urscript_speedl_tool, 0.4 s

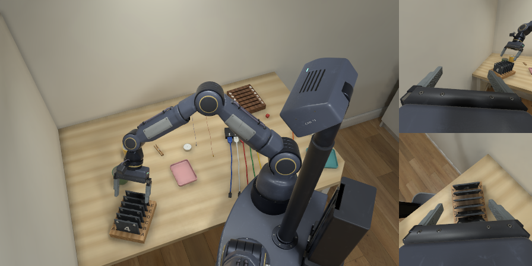R -270 1164 677, -12 85 -52, -97 1 24, 110. L -152 1041 164, -81 7 59, 59 15 79, 110. Base. Camera 1320, -1 76 64, 100 1 0

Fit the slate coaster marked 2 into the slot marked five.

speedl(in_tool([-0.017, 0.013, 0.050, 0.02, -0.05, -0.07]), a=5) # right
rq_move(0) # right
speedl(in_tool([0.000, 0.000, 0.000, 0.00, 0.00, 0.00]), a=5) # left
rq_move(0) # left
set_base([0.000, 0.000, 0.000])
